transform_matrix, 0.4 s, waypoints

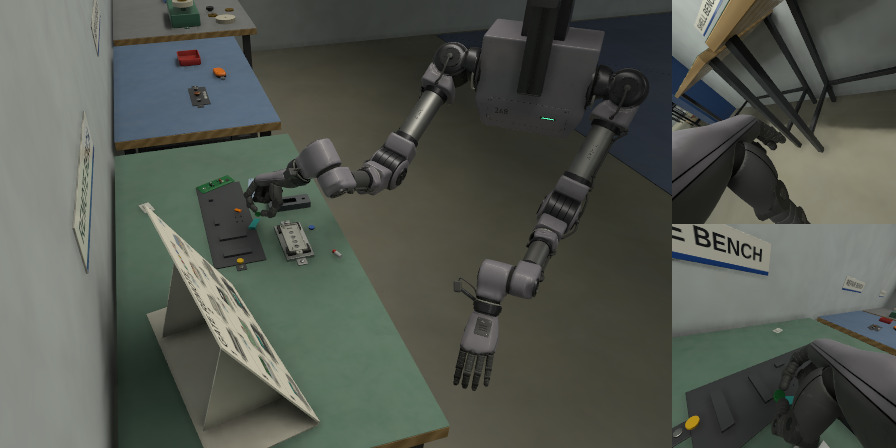R 614 -529 867, 39 -20 -90, -27 -96 10, 3, tips 15 32 108, 22 56 110, 5 45 65, -12 42 58, -28 39 52. L 623 26 596, 0 0 -100, -100 -1 0, 96, tips 15 12 123, 26 -105 124, 5 -106 125, -16 -106 122, -40 -102 103. Base. Camera 1644 136 1673, -75 -33 -57, -41 91 0
right matrix: 0.878 -0.271 0.393 0.614 -0.205 -0.958 -0.203 -0.529 0.432 0.098 -0.897 0.867; gripper: 0.003; thumb: 0.015 0.032 0.108; index: 0.022 0.056 0.110; middle: 0.005 0.045 0.065; ring: -0.012 0.042 0.058; little: -0.028 0.039 0.052
left matrix: 0.006 -1.000 0.000 0.623 -1.000 -0.006 0.002 0.026 -0.002 0.000 -1.000 0.596; gripper: 0.096; thumb: 0.015 0.012 0.123; index: 0.026 -0.105 0.124; middle: 0.005 -0.106 0.125; ring: -0.016 -0.106 0.122; little: -0.040 -0.102 0.103
base: 0.000 0.000 0.000

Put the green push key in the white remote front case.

right matrix: 0.902 -0.320 0.290 0.628 -0.296 -0.947 -0.124 -0.441 0.314 0.026 -0.949 0.838; gripper: 0.000; thumb: 0.016 0.037 0.106; index: 0.022 0.052 0.108; ring: -0.012 0.042 0.057; little: -0.027 0.039 0.052
left matrix: 0.006 -1.000 0.000 0.623 -1.000 -0.006 0.000 0.026 0.000 0.000 -1.000 0.596
